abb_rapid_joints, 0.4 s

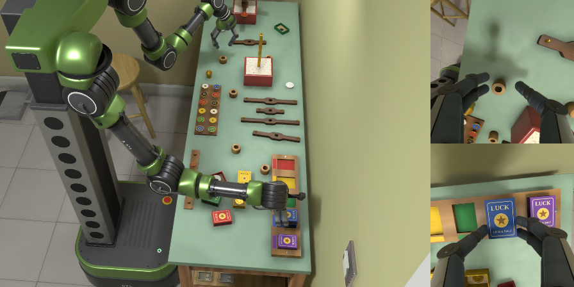R joints 11 23 77 42 -95 81, 645 -250 825, 22 0 -98, -1 -100 0, 43, tips 0 -31 145, 12 30 146, -12 30 146. L joints 57 15 92 23 -81 141, 389 627 832, -8 -5 -100, 96 27 -9, 43, tips 0 31 145, 12 -30 147, -12 -30 147. Torso joints 610. Base. Camera 481 -1127 2259, -5 63 -77, 100 7 0
T_ROB_R: MoveAbsJ [11.1,22.8,77.5,41.7,-95.0,80.6], vmax, fine, tool0;
T_ROB_R: g_MoveTo 43.2;
T_ROB_R: Set_thumb [0.0,-30.6,145.5];
T_ROB_R: Set_index [11.5,29.7,146.4];
T_ROB_R: Set_middle [-11.5,29.9,146.0];
T_ROB_L: MoveAbsJ [57.1,15.2,91.5,23.3,-80.7,141.0], vmax, fine, tool0;
T_ROB_L: g_MoveTo 43.5;
T_ROB_L: Set_thumb [0.0,30.8,145.4];
T_ROB_L: Set_index [11.5,-29.7,146.6];
T_ROB_L: Set_middle [-11.5,-29.7,146.6];
Set_torso [609.6];
Set_base [0.0,0.0,0.0];

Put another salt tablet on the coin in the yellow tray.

T_ROB_R: MoveAbsJ [11.0,22.8,77.5,41.6,-94.9,80.6], vmax, fine, tool0;
T_ROB_R: g_MoveTo 28.1;
T_ROB_R: Set_thumb [0.0,-21.0,143.5];
T_ROB_R: Set_index [11.5,22.0,145.1];
T_ROB_R: Set_middle [-11.5,22.5,145.0];
T_ROB_L: MoveAbsJ [64.7,29.6,67.2,18.4,-62.5,149.6], vmax, fine, tool0;
T_ROB_L: g_MoveTo 44.1;
T_ROB_L: Set_thumb [0.0,30.4,145.3];
T_ROB_L: Set_index [11.5,-30.1,146.6];
T_ROB_L: Set_middle [-11.5,-30.1,146.7];
